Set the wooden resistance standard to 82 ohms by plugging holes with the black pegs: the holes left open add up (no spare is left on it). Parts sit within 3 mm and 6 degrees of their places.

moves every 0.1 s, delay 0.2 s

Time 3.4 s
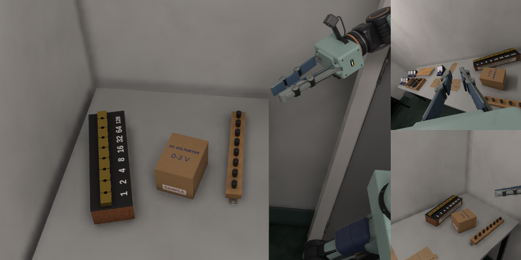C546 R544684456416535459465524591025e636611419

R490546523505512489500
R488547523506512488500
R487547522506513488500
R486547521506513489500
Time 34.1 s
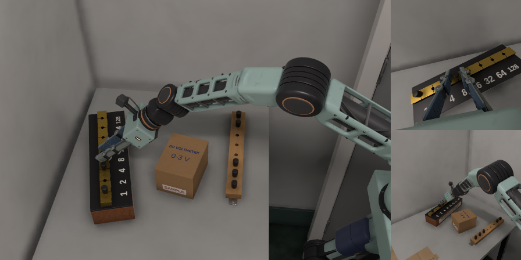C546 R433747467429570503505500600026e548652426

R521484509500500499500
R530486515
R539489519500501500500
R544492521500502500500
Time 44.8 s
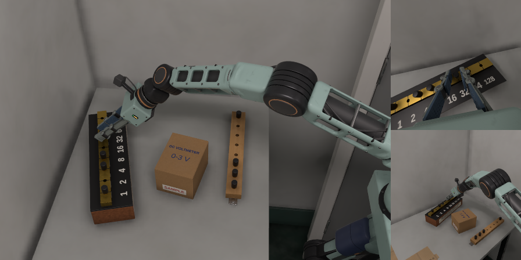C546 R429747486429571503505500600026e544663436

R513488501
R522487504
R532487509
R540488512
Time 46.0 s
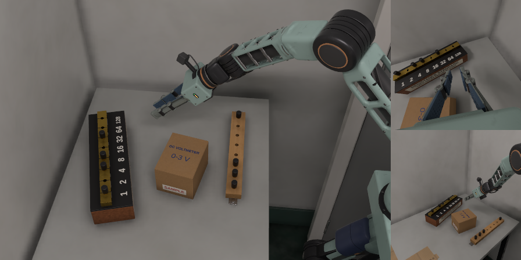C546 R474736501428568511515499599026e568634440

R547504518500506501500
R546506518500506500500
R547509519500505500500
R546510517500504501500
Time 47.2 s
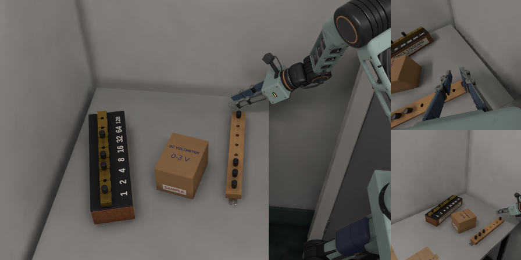C546 R529752522428565523531500595026e578634456

R505506501
R501503501
hold
R500500500
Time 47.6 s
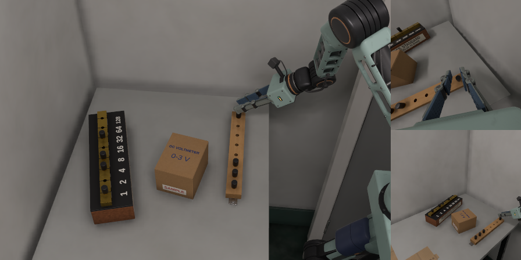C546 R531756522428565523531500595026e577636459

hold
R500505500
R500513500
R500517501
R500515501500501500500
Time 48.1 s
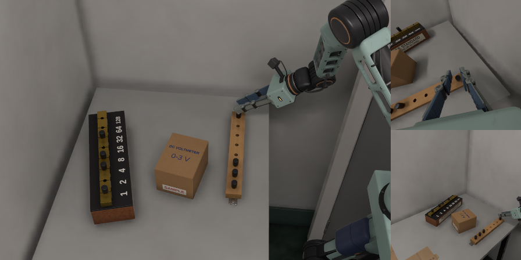C546 R531758522428565523531500595026e576638460

R500510500
R500505499500500500500
R500502500
hold
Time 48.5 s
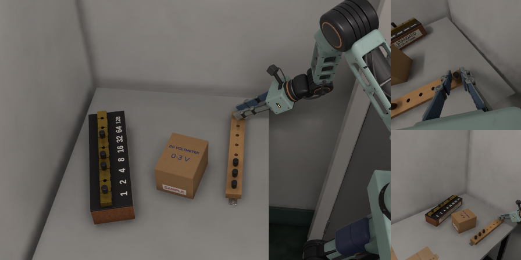C546 R531763523428565524532500595026e574641462

hold
R500500500500500500474
hold
hold
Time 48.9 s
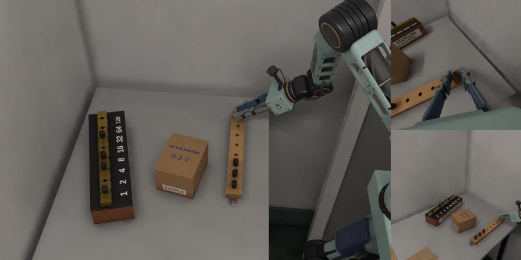C546 R531763523428565524531500595026e574641462

hold
hold
hold
R500498500
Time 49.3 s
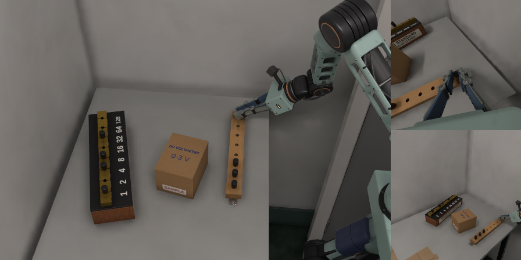C546 R531763523428565524531500595016e574641462

R500494500
R500489500
R500484500
R497480499
R489477498
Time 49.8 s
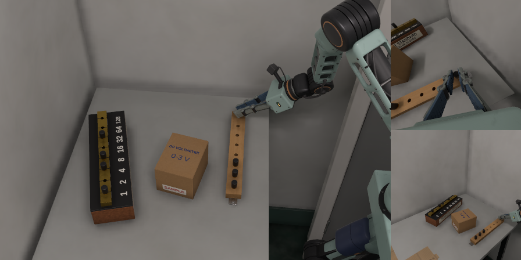C546 R531760523428565524531500595016e576638460

R478475497
R467475495500499500500
R459477493500498500500
R454480493500498500500
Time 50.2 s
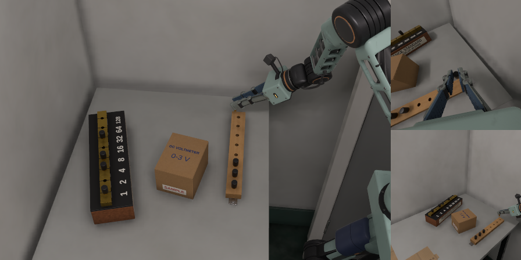C546 R525749522428565524531500595016e579632453

R454483493500497500500
R453485493500496500500e489503490
R452487492500495500500
R452490491501495501500
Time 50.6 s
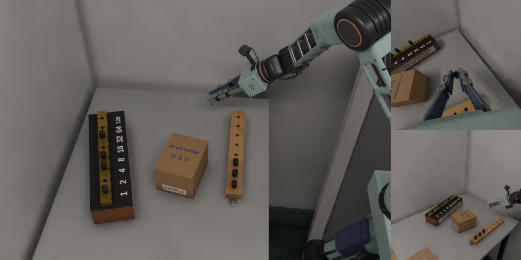C546 R504741519427566520527500596016e576631447

R452491492501495501500
R452492493500494501500
R451493492500494500500
R452495492500495500500
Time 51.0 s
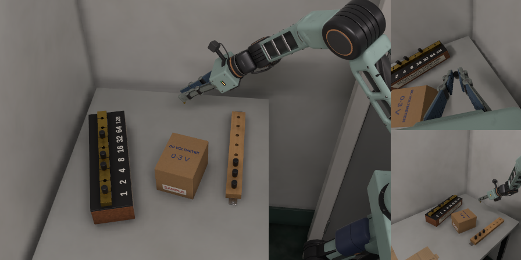C546 R483737515426566514519500598016e569636447

R452496492500495501500
R451497492500495501500
R451499493500496501500e476527500
R451501492501496501500e475531499
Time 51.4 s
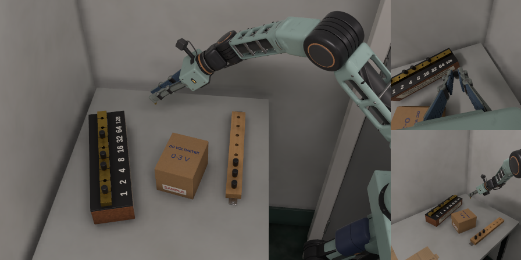C546 R461735511425566508511500599016e560645447

R452504493501497501500
R456505494
R463506496500500501500
R470507496
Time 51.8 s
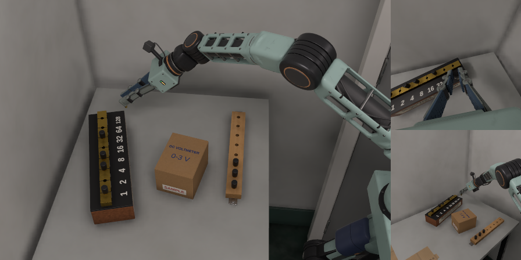C546 R440735508425566504505500600016e550660447

R478508497500500501500
R486506499
R492505500
hold
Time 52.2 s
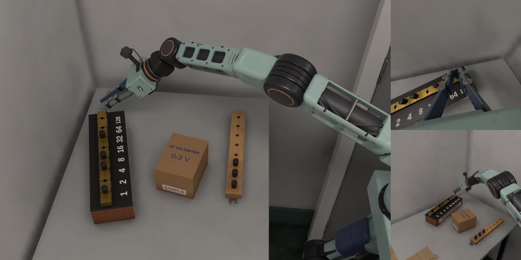C546 R428739506425566503505500600016e545671449

R499500500
hold
hold
R500501500
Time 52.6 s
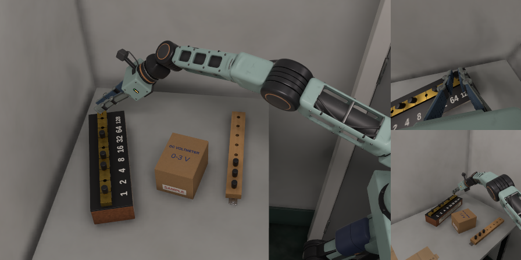C546 R426739506424565504505500600016e545672449

R500503500
R500505500
R500506501
R500506501
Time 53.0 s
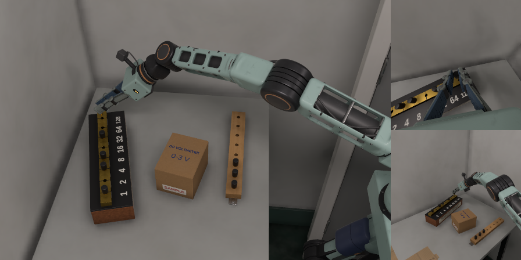C546 R426741506424565503505500600016e545672449

R500506500
R500506500
R500506500
R500505500
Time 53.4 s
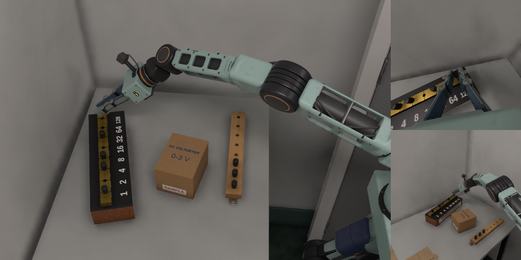C546 R426743506424565504505500600016e544674450

R500505500
R500506500
R500506500
R500505500
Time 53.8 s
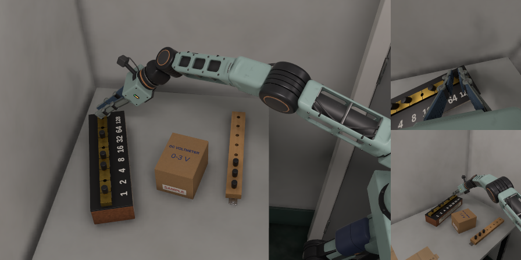C546 R426746506425566503505500600016e544675450

R500505500
R500504500
hold
R500502500
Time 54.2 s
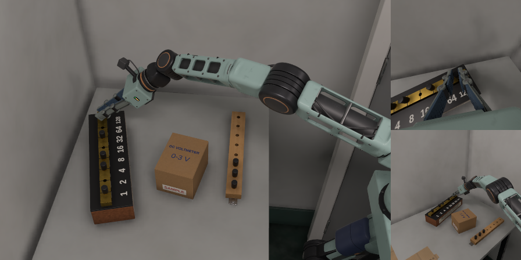C546 R426747506424565504505500600016e544676450

hold
hold
R500502500500500500510
hold
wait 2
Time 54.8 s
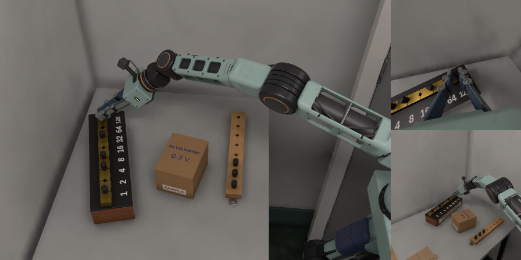C546 R426748506424565504505500600023e544676450

R501498500
R504493500
R509486499
R516480498
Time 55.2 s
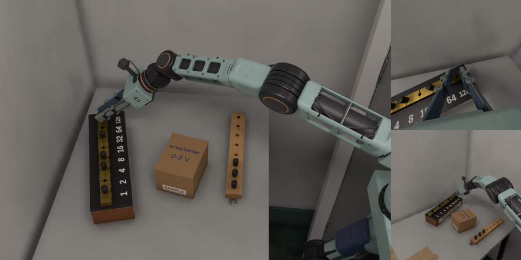C546 R427747506424565504505500600026e545674450

R524476498
R533473499e516459489
R539472499
R541474498
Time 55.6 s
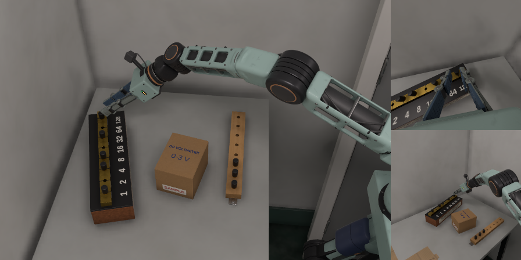C546 R435738506424565504505500600026e550659447

R539476498
R533481498
R525485499
R516490500
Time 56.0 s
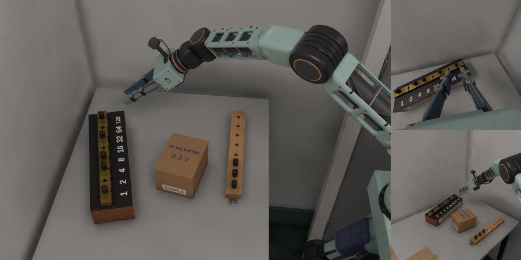C546 R452727505424565504505500600026e560642443

R510494500
hold
hold
hold
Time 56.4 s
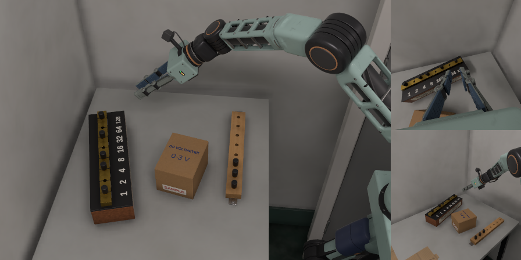C546 R459723504424565504505500600026e564639442

hold
hold
hold
hold
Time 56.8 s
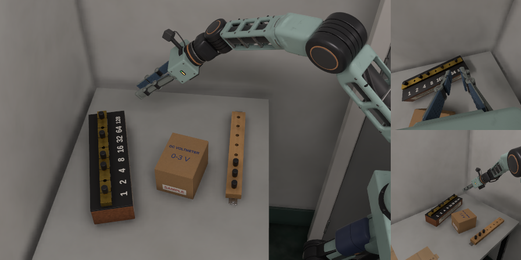C546 R459723504424565504505500600026e564639442

hold
hold
hold
hold
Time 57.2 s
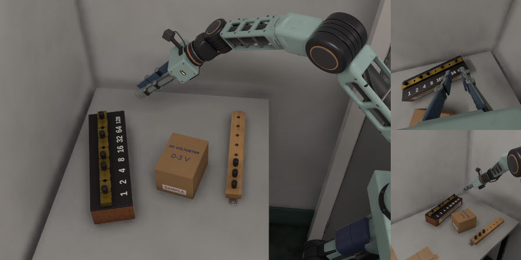C546 R459723505424565504505500600026e564639442

hold
hold
hold
hold
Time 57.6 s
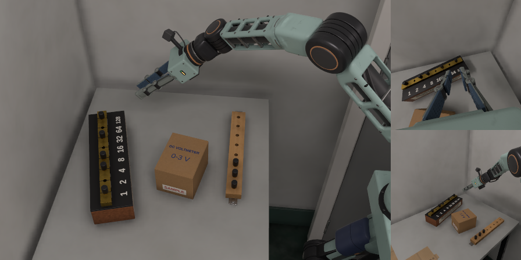C546 R459723505424565504505500600026e564639442

done
